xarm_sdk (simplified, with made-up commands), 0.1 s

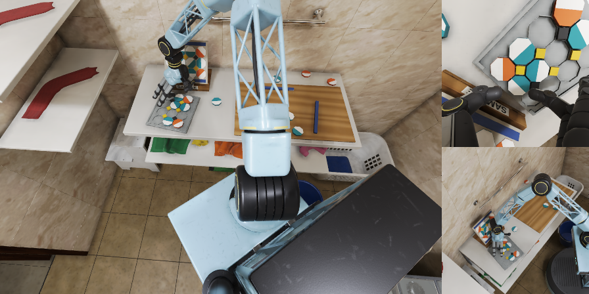R 751 -69 47, 1 6 -100, 4 100 6, 48, tips 0 -36 159, 30 122 159, 0 35 161, -30 122 160. Camera -5 168 853, 40 -26 -88, -55 -84 0
arm.set_servo_cartesian([751.4, -68.7, 46.7, 176.7, 0.2, 178.0])
arm.set_gripper_position(266)
arm.move_thumb(0.0, -36.5, 159.0)
arm.move_index(30.3, 122.3, 158.9)
arm.move_middle(0.0, 34.5, 161.3)
arm.move_ring(-30.3, 121.7, 159.5)

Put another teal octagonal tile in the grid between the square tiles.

arm.set_servo_cartesian([741.3, -102.7, 68.5, 176.6, 0.1, 178.0])
arm.set_gripper_position(277)
arm.move_thumb(0.0, -37.8, 159.4)
arm.move_index(30.3, 124.3, 156.9)
arm.move_middle(0.0, 35.1, 160.8)
arm.move_ring(-30.3, 124.1, 158.1)
